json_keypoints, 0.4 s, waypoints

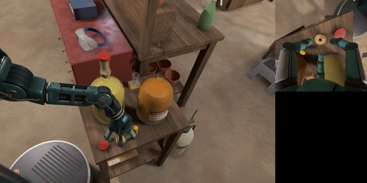R 302 -343 799, 0 0 -100, -11 99 0, 58, tips 0 -37 153, 32 19 153, -32 19 153. Base. Camera 19 -540 1559, 55 27 -79, 53 -84 8
{"arm": {"points": [301.9, -343.2, 919.0, 306.0, -381.5, 798.9, 297.4, -304.2, 799.1], "thumb": [0.0, -37.4, 152.7], "index": [32.1, 18.5, 152.7], "middle": [-32.1, 18.5, 152.7]}, "base": [0.0, 0.0, 0.000]}

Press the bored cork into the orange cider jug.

{"arm": {"points": [299.6, -345.5, 918.9, 303.4, -383.9, 798.8, 295.4, -306.3, 799.0], "index": [32.2, 19.1, 152.7], "middle": [-32.2, 19.1, 152.7]}, "base": [0.0, 0.0, -0.001]}
